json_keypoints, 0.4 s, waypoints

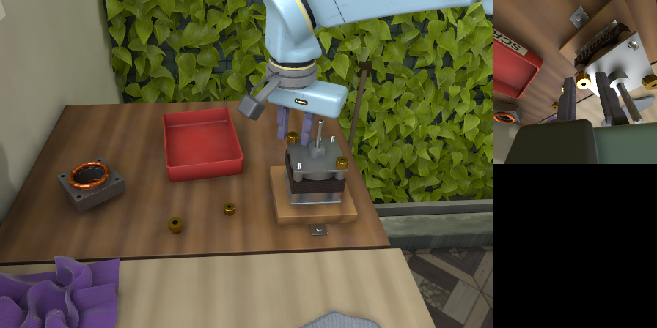R 523 -296 108, 0 1 -100, -87 49 0, 26. Camera 618 214 463, -5 -77 -63, -100 6 1
{"arm": {"points": [523.4, -296.7, 227.7, 543.3, -307.2, 107.6, 503.5, -284.9, 107.7]}}

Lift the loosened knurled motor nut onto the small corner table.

{"arm": {"points": [514.6, -303.2, 227.1, 516.8, -325.6, 107.0, 511.9, -280.2, 107.1]}}
